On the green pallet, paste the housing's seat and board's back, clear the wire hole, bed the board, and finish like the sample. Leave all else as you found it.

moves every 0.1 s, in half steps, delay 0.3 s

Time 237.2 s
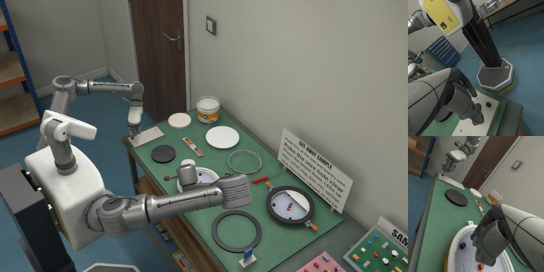C541 R480833556501598521502479598000t522547587i519552634m507547581r489544571e524744458 L411834632500600500502500600007t517466622i518432624m507453580r489457572e338761626

L503496494
R501498496
hold
hold
hold
R494508494
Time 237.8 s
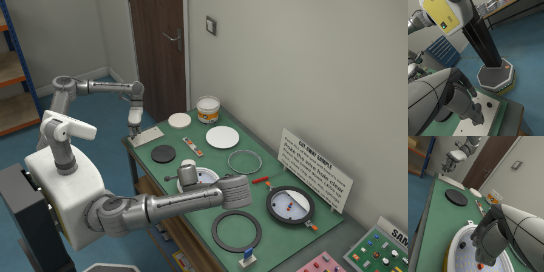C541 R480833556501598521502479598000t522547587i519552634m507547581r489544571e524745458 L411834632500600500502500600007t517466622i518432624m507453580r489457572e338761626

R489516489 L499500499
R489522486 L493510501499500499500
R493522487 L486520506496500499500
R497522489 L480528509
R498520487e501518499 L483530509497500500500
R500522486 L490526504497500500500
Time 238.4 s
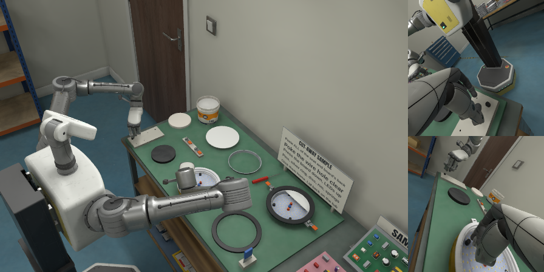C541 R478836554501598521502479598000t522547587i519552634m507547581r489544571e524748458 L410836632500600499502501600007t517466622i518432624m507453580r489457572e338761626

R500530486i499500500 L497522500
R501536484i500499500 L501516499
R503538486 L503512500t500498500i500502500
Ri501495499 Lt501495500i501505500
Ri501493498
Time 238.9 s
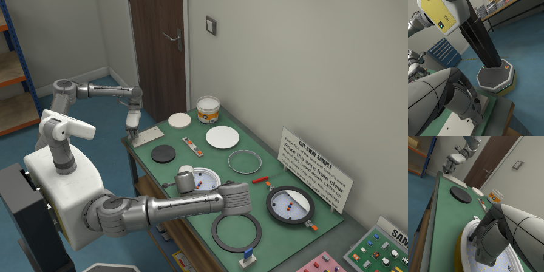C541 R478839552501597522502478597000t522547587i518556636m507547581r489544571e525752456 L407843634500600496502504600007t517466622i518432624m507453580r489457572e338765626

R503538494i501493498 Lt500499500i500504500
Ri501492498 Lt500501500i500504500
Ri501491497 Lt500499500i500501500
Ri502490497 Lt500496499i500502499m500500499r500500498
Ri502487496 L500506500t501492498i501505498m500500496r500500497
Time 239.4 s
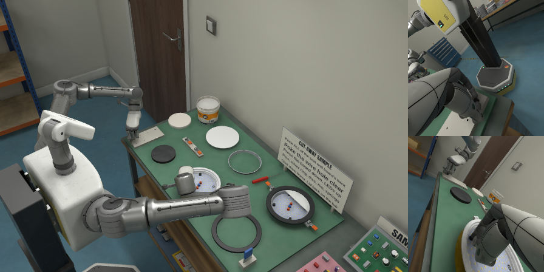C541 R478839552501597523501477597000t522547587i518558636m507547581r489544571e525753455 L407843634500600496502504600002t517463622i519437623m507453580r489457572e339766626

R501536493i502487496 Lt501492498i501506498r500500497
R503524497 L500502497t500493499m500500497r500500497
R501510501i502487495 L500496497t500495499m500500497r500500497
R501488507i502488496 L500490497t500495499m500500497r500500497
R501462504e494456509 L499482496
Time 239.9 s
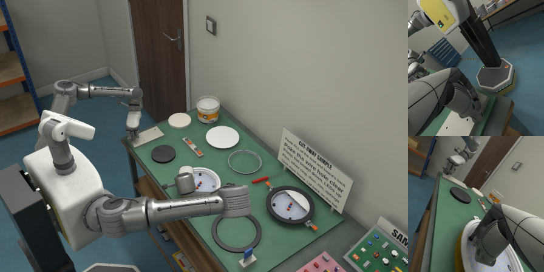C541 R478839552501597523502477597000t522547587i518556636m507547581r489544571e525753455 L407843634500600496502504600000t518461621i519438622m507453576r489457569e339766626

R508434483500500500500i501492497e494434480 L499476496t500495499m500500497r500499497
R521424464503496500500i500499500e498434442 L499472496t500497499i501503499m500500497r500499497
R559442465510490501500i500502501e502474409 L501464493t499499500i500501500m500499497
R599470479517482505500 L510458490m500499499r500499499
R629490489521476507500i500502501 L537464480m500499501r500499501
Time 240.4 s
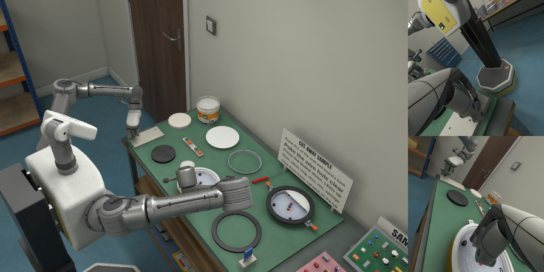C541 R480830551500598521502479598000t522547587i520546632m507547581r489544571e524744455 L408840634500600496502504600000t518461622i519438623m507453571r489456564e338765626

R643498492523474505500i499503501 L560476467t500497499i500503499m500500502
R650502493523472505500 L573484457e557502505
R648502491526474505500i499502501 L577488453
R644500493527474507500 L580490444501500499500
R643500494527474507500 L581492437501500496500
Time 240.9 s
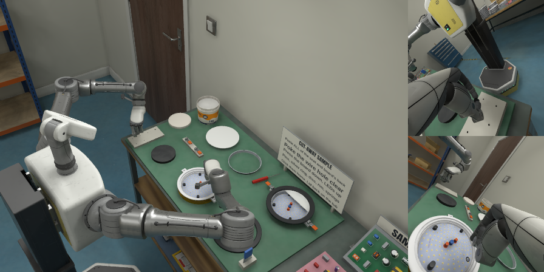C541 R508823548491593536484463592000t522547587i519550634m507547581r489544571e525752428 L416832629500600496502504600001t518462622i519437623m507452571r489455563e341762627

R634500497524476507500 L584494431
R616500499521480504500 L584498428501500496500t500496499i501504498e568510497
R583498501517484503500 L586498424503500494500t500497499e573508494
R551498499510490501500 L586498424503498494500t500496499e573510491
R523498500 L584498423501498496500t500496499i501505498m500500499r500500499
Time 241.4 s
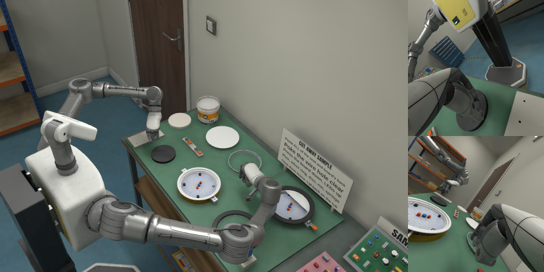C541 R544822547475582551467443575000t522547587i519551634m507547581r489544571e524776430 L439830613501600497502503600001t518462622i519437623m507452571r489454564e356765627

L583498424503500494500t500495499m500500498r500500498
R497498500 L584496426501500493500t500494498i501506497m500499498r500499498
L584498426t500493497i501506497m500499498r500499498e586512472
L586498427503498494500t500493497i501507497e587506468
L586498427t500493498m500500499e583506464
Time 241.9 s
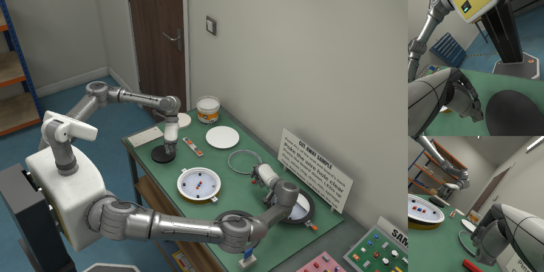C541 R554822547471579555463438570000t522547587i519551634m507547581r489544571e524781443 L462830593505600500502500600000t518461622i519438623m507452570r489454562e376767624

L584500426503500494500t500494498e586508458
L583498427501500493500t500494498m500500499e584506454
L586498427501500493500t500493498
L584498428503500494500t500493498
L581500428503498494500t500493498
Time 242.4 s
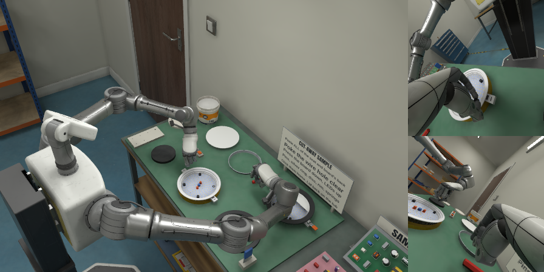C541 R554822548471579554463438570000t522547587i519551634m507547581r489544571e524780443 L485830574508600502502498600000t518461622i519438623m507451568r489454561e398769616

L574504433503498494500t500493498e576504434
L559518446t500494498e557510441
L538532461t500494498e541520453
L521536473t500493498e525524466
L511530483500500497500t500493498
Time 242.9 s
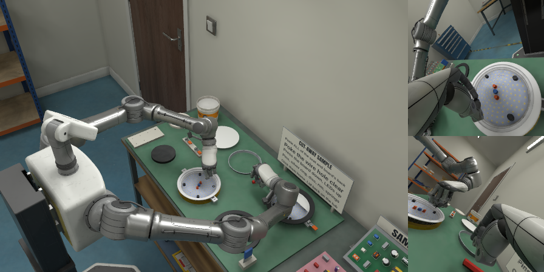C541 R555822547471579554463438570000t522547587i519551634m507547581r489544571e524780443 L507830555511599503501496600000t518461622i519438623m507451568r489454561e419770600

L503518491t500495498i501506497
Lt499497499i500503499m500500501
Lt499498499m500501502r500501501
Lt499498500m500501503r500501502
Lt500497499r500501503
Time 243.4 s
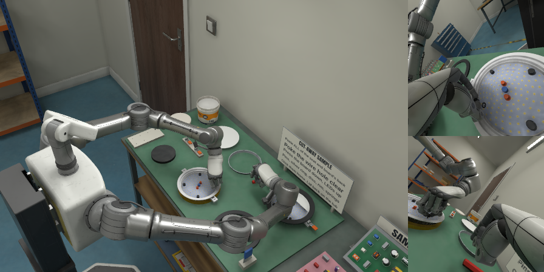C541 R554822548471579554463438570000t522547587i519551634m507547581r489544571e524780443 L512838549512599504501496600000t518461622i519438623m507451568r489454561e426774593

Lt500497499m500500502
R494498500 L496498501
R493496501 L494498503
R493496501
hold
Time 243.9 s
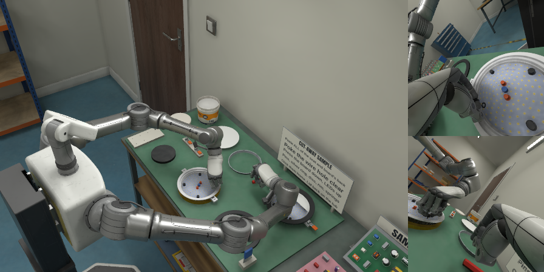C541 R554822547471579554463438570000t522547587i519551634m507547581r489544571e524780443 L512838550512599504501496600000t518462622i519438623m507452571r489455564e426774593

hold
L496504501501498499500
L493508504503496497500
L494510506503494497500t499497499m500500501
L496508504503494497500t499497499
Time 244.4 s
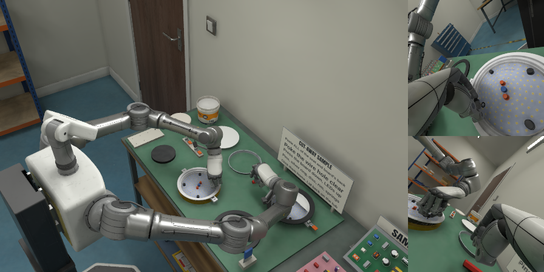C541 R554822548471579554463438570000t522547587i519551634m507547581r489544571e524780443 L512838550512599504501496600000t518462622i519438623m507452571r489455564e425774593

L496504501t499497499
Lt499497499
Lt499497499
Lt499497499
L497500500t499497499
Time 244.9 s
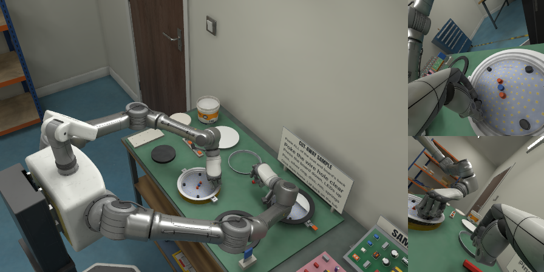C541 R554822548471579554463438570000t522547587i519551634m507547581r489544571e524780443 L511840551514599506497494600000t518462622i519438623m507452572r489455564e424775595

L497502500t499497499
L497504500t499497499
L497504500t499497499
L497504500t499497499
Lt499497499
Lt499497499
Lt499497499
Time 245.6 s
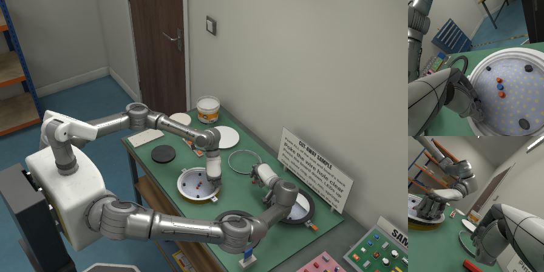C541 R554822548471579554463438570000t522547587i519551634m507547581r489544571e524780443 L511841551514599506497494600000t518462622i519438623m507452572r489455564e424776595

Lt499497499
Lt499497499
L497500500t499497499
Lt499498500i500502499
Lt500499500i500501500
Lt500501500i500499500
Li500499500
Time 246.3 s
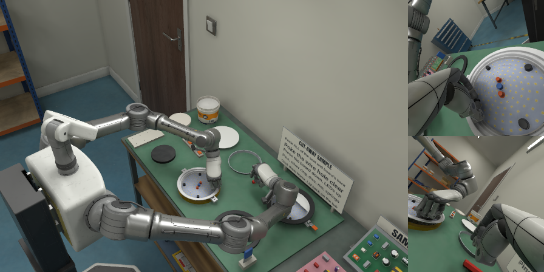C541 R554822548471579554463438570000t522547587i519551634m507547581r489544571e524780443 L511842551514599506497494600000t518462622i519438623m507452572r489455564e424776595

Lt500501500i500498500
Lt500501500
Lt499503500i499497500
hold
Lt500501500
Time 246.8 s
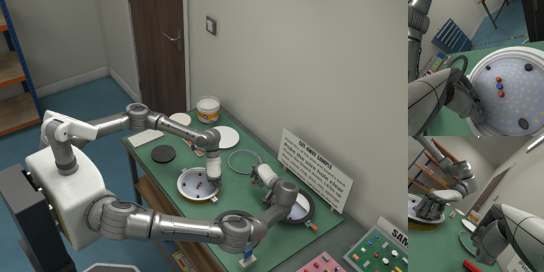C541 R554822548471579554463438570000t522547587i519551634m507547581r489544571e524780443 L511842551514599506497494600002t517463622i519436623m507452572r489455564e424776595

Li500499500
hold
L497492500
L497482500
L497468500i500499500m500500503r500501503
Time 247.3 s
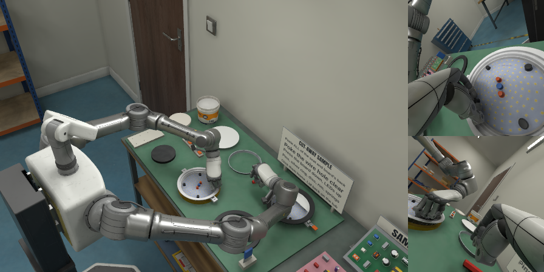C541 R554822548471579554463438570000t522547587i519551634m507547581r489544571e524780443 L511842551514599506497494600006t517465622i518434623m507452572r489455564e424776595

L493454501500498500500t500501500m500501505r500501505
L483442511499494501500m500501506r500501505e490464518
L468438527497486503500r500501504
L441450551497474503500
L417464573496462504500m499499501
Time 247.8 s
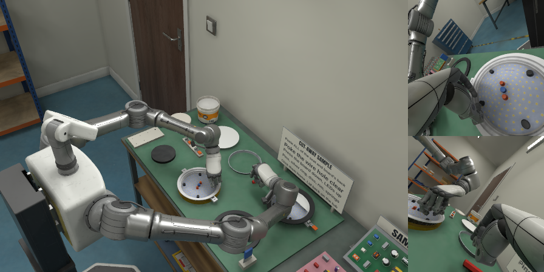C541 R554822548471579555463438570000t522547587i519551634m507547581r489544571e524780443 L511835551513599506496494600006t517466622i518433623m507453576r489456568e423773596

L403470584493456504500m499499501r500500501e386480582
R494498500 L400470587492454506500e378472573
R487500499497506500500 L400472587492452506500m500500501
R476500496493512499500 L400472587493452507500
R458498495487520499500 L399470586494454506500
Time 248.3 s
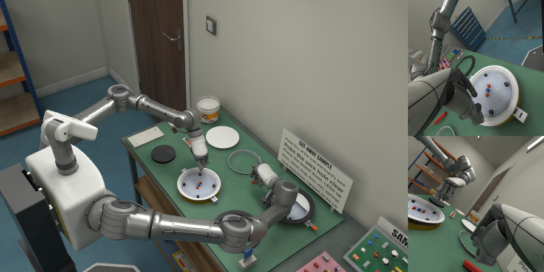C541 R554822548471579554463438570000t522547587i519551634m507547581r489544571e524780443 L492824568509599506466497594007t517466622i518432623m506453579r489457571e403764614

R439498494483528497500 L400470584494454506500
R429500495480534497500 L410474577494458506500e387466515
R426500495477536497500 L424478566494466506500e410470507
R428502494477536497500 L448484547496476504500e441478501
R429502495477536497500 L468492530497486503500
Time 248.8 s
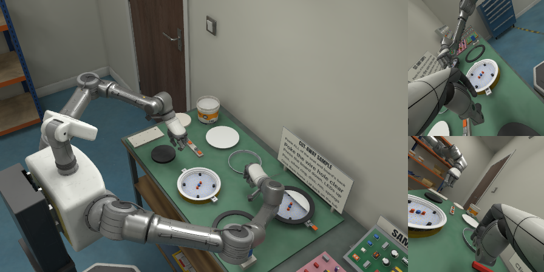C541 R544823547481585550475447581000t522547587i519551634m507547581r489544571e524776430 L466816591502600503430500571007t517466622i518432623m507453580r489457571e367756626

R429502495479536499500 L485496513499494501500
R429498498480536497500 L496496504500498500500
R429502498479536496500 L499498499
R435506501477534497500e498398579
R453520513480526497500e499444586
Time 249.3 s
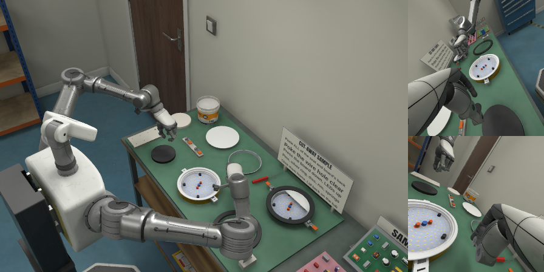C541 R526825545497594535505465594000t522547587i519551634m507547581r489544571e524758423 L456814600500600500419500559007t517466622i518432623m507453580r489457571e351751627

R469534529486518497500e502486586
R486536534e503510568
R495526528e503518545
R497512514
hold
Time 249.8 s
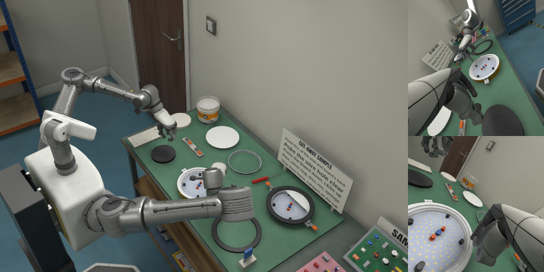C541 R514830549505598520527479594000t522547587i519551634m507547581r489544571e524739441 L456814600500600500419500559007t517466622i518432623m507453580r489457571e351751627

hold
hold
hold
hold
R501498499 L500498497
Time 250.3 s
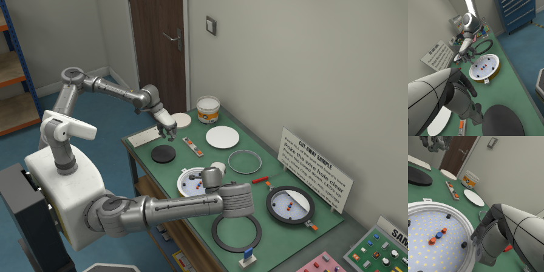C541 R513833552506598520527479594000t522547587i519551634m507547581r489544571e524741446 L456813600500600500419500559007t517466622i518432623m507453580r489457571e351750627

R503498497
L500498497
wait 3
R494508497
R489518494
R487522493
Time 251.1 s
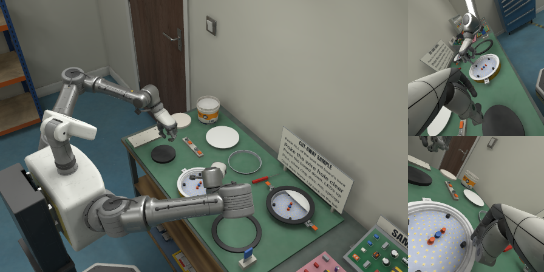C541 R514833552506598520527479594000t522547587i519551634m507547581r489544571e524741446 L457814600500600500419500559007t517466622i518432623m507453580r489457571e351750627

R491522492
R494522492
R496522490
R496524487
R496532484
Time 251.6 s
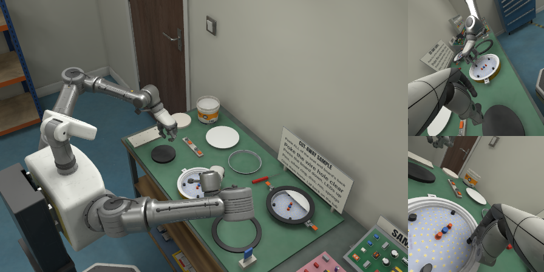C541 R512838551506598520527479594000t522547587i518552635m507547581r489544571e525745446 L457813600500600500419500559007t517466622i518432623m507453580r489457571e351750627

R497536486i500497499
R498540487i501497499
Ri501493498e501522507
R498538490i502491497
R501528496i502490497
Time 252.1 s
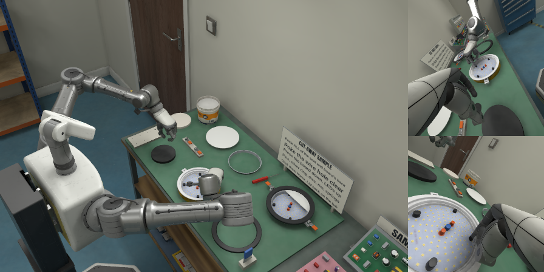C541 R511839549507597522527477594000t522547587i518557636m507547581r489544571e525749444 L456813600500600500419500559007t517466622i518432623m507453580r489457571e352750627

R501514501i502490497
R501498507i501490497
R503478508i501491497e496468516
R501450504e492448511
R501426496i500498499e487430502
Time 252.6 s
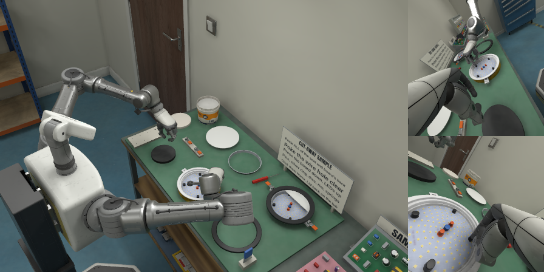C541 R512838550506598521527478594000t522547587i519554635m507547581r489544571e525748444 L457814600500600500419500559007t517466622i518432623m507453580r489457571e352751627

R514428477492500503500i500502501e482414490
R531444457482500504500e474406489
R545456446476500507500e470404490
R548466443476500507500i499502501e467412496
R536476454482500504500i499502501e473434505
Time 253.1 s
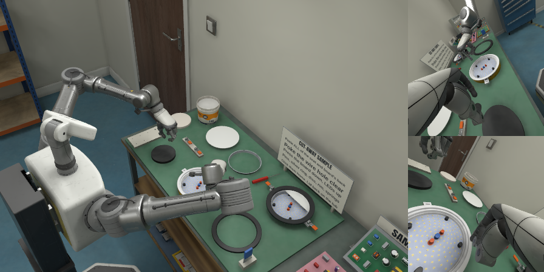C541 R515825548505599517527483595000t522547587i519548633m507547581r489544571e523733444 L456813600500600500419500559007t517466622i518432623m507453580r489457571e351751627

R521484470487500502500e480456512
R508490486e489476514
Re496492513
hold
hold
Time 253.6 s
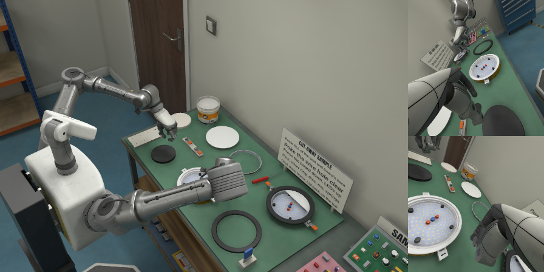C541 R523818536500600501527499596000t522547587i519550634m507547581r489544571e516715441 L457813600500600500419500559007t517466622i518432623m507453580r489457571e351750627

B500501500
B501509496
B502522490
R497498503 B504538483
B506550478
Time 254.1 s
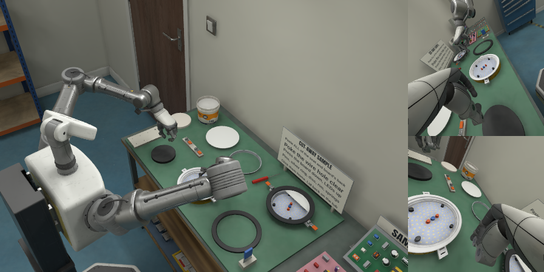C541 R523818536500600501527499596000t522547587i519550634m507547581r489544571e515713442 L457813600500600500419500559007t517466622i518432623m507453580r489457571e351750627

B507557475
B507556475
B506551477
B505541481
B503528488
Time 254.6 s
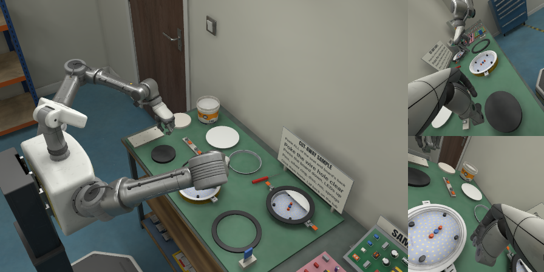C541 R514818546501600500534499594000t522547587i519550634m507547581r489544571e502713451 L452814614500600500424500565007t517466622i518432623m507453580r489457571e350751645

B501512495
hold
hold
hold
hold
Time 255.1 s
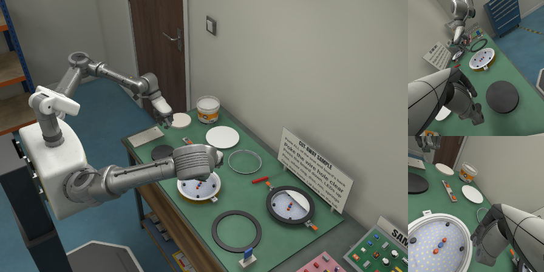C541 R509818552501600500539500592000t522547587i519550634m507547581r489544571e490713459 L450814623500600499427501568007t517466622i518432623m507453580r489457571e350750662

hold
R497498500
hold
hold
Rt500501502i499505501
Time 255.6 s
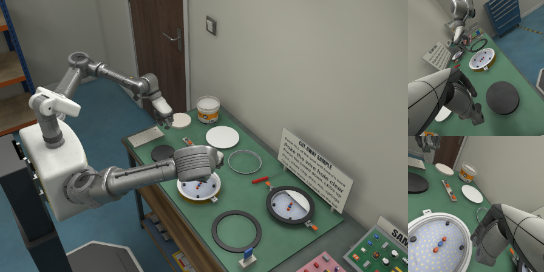C541 R510818551501600500539499592000t522547587i519550634m507547581r489544571e490713459 L451814622500600500427500568007t517466622i518432623m507453580r489457571e350750662

Rt499500516i498520505m499501512
Rt494484539i499539505m498514536
Rt488454543i503550501m499538549
Rt489445526i505541497m499559538
Rt494465508i507525496m500547517
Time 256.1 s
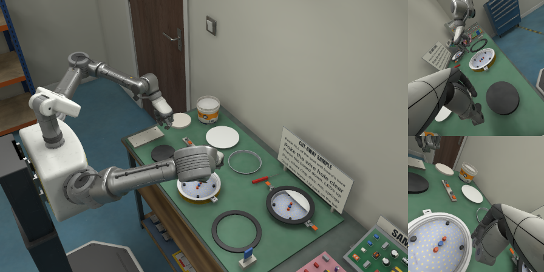C541 R510818551501600501539499592000t521548598i517562637m506547589r489544571e490713459 L451813622500600500427500568007t517466622i518432623m507453580r489457571e350750662

Rt498484499i505512497m502528502
Rt499494499m502510499
hold
R499498501
R501498507501498499500
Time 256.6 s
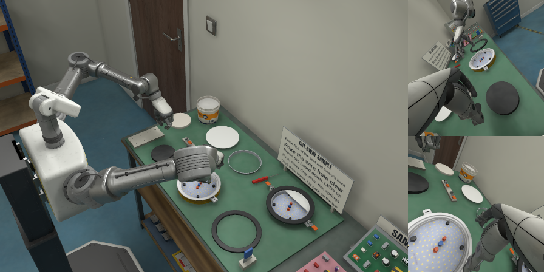C541 R510818551501600501539499592102t509492634i525611635m506611636r489544571e490713459 L451813622500600500427500568007t517466622i518432623m507453580r489457571e350750662

R507498521503496494500
R512498537503496491500e516530518
R517500551506494489500e521544521
R520500562507492487500e526558525
R525498572507494484500e527566527
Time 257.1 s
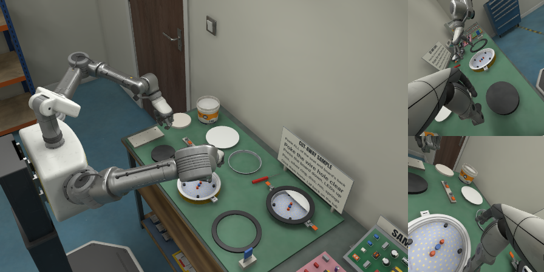C541 R511818554503600502537497593104t509490633i525611635m507613635r489544571e491714460 L451813622500600500427500568007t517466622i518432623m507453580r489457571e350750662

R529496573508496486500e529580525
R530496572508498486500e527588524
R535498565508500489500e524596521
R539500555508502491500e521608515
R544504541506506494500e517616508
